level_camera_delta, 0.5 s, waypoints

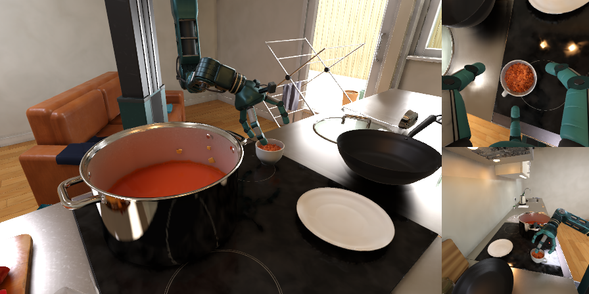R 134 315 712, 47 87 -15, -87 42 -28, 118, tips 0 -67 152, 58 34 152, -58 34 152. Camera 420, 0 46 89, 100 1 0

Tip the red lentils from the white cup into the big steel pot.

R509549496503500510474t500513500i487493500m513493500
